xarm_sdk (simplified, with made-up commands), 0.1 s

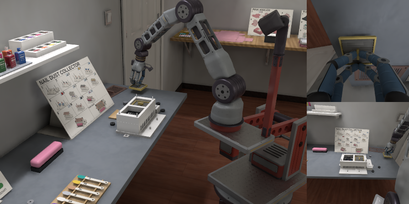R 455 -598 838, 8 -18 -98, 90 43 0, 1, tips 18 -8 146, 18 9 146, -18 6 146, -18 -5 146. Base. Camera 1489 954 1530, -55 -73 -40, -80 60 0
arm.set_servo_cartesian([455.3, -597.6, 837.8, -180.0, 11.5, 115.2])
arm.set_gripper_position(8)
arm.move_thumb(18.3, -7.9, 146.3)
arm.move_index(18.4, 9.2, 146.1)
arm.move_middle(-18.4, 6.4, 145.7)
arm.move_ring(-18.4, -4.8, 145.9)
base.move(0.0, 0.0, 0.0)

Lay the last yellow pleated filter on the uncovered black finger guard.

arm.set_servo_cartesian([485.6, -558.8, 871.9, -180.0, 11.5, 116.1])
arm.set_gripper_position(4)
arm.move_thumb(18.3, 0.5, 142.7)
arm.move_index(18.4, -2.9, 140.8)
arm.move_middle(-18.4, -4.8, 140.6)
arm.move_ring(-18.4, 7.1, 140.1)
